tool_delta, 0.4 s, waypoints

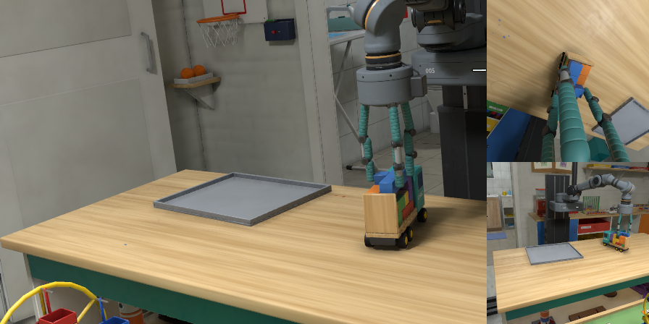R 227 406 1443, 0 100 -1, -83 -1 -56, 69. Base. Camera 533, -3 23 97, 99 12 0

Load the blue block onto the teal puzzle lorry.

R500500510500500500491 B500500500
